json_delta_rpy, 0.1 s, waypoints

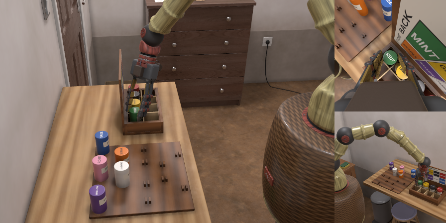R 569 -393 86, 28 30 -91, 74 -68 1, 51. Base. Camera 623 752 809, -12 -83 -54, -99 15 0

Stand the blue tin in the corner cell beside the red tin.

{"arm": {"position": {"x": -0.2, "y": 2.0, "z": 19.9}, "rotation": {"roll": -0.1, "pitch": -0.1, "yaw": -0.1}}, "base": {"forward": -0.4, "left": -0.9, "turn_left": 0.0}}
